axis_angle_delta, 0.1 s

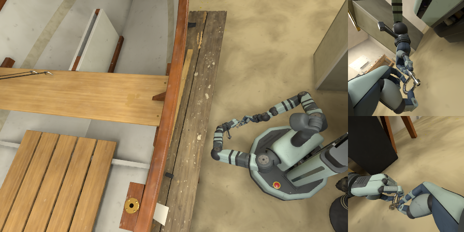R 430 36 132, 1 90 -43, 88 -22 -43, 0, tips 12 32 104, 15 43 106, 5 37 55, -9 34 51. L 457 60 113, 1 -42 -91, 1 91 -42, 14, tips 14 -21 91, 15 -56 91, 6 -37 53, -9 -36 46. Camera 6 592 1917, 43 -8 -90, -56 -81 -19

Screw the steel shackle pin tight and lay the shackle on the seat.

right position: -0.1 0.0 -0.1; rotation: 0.01 0.91 -0.42 21.3; thumb: 0.4 1.0 -0.4; index: 0.1 -1.1 -0.4; middle: 0.0 0.0 -0.2; ring: 0.0 0.1 -0.2
left position: 0.0 0.0 0.0; gripper: 0.0; thumb: 0.1 -1.0 -0.5; index: 0.2 1.1 -0.5; middle: 0.0 0.0 0.0; ring: 0.0 0.0 0.0
